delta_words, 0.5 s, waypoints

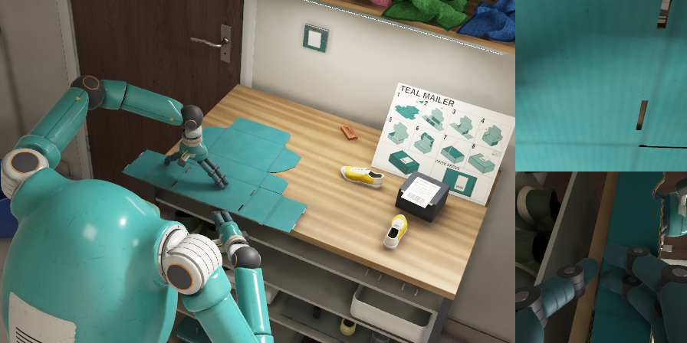R -35 1349 1385, -34 29 89, -11 -96 27, 1, tips 0 -10 145, 12 10 147, -12 6 146. L -115 1379 1607, 5 100 5, -89 2 46, 126, tips 0 102 126, 12 -103 128, -12 -102 129. Base. Camera 2261, 4 64 77, 100 -6 0

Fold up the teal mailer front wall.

R right 21 up 27 away 37 tipnear 12 ccw 6 tipright 12 open 4i500500499m500508502 L left 1 down 8 near 2 tipleft 1t500498502i500502503m500499500 B500500500
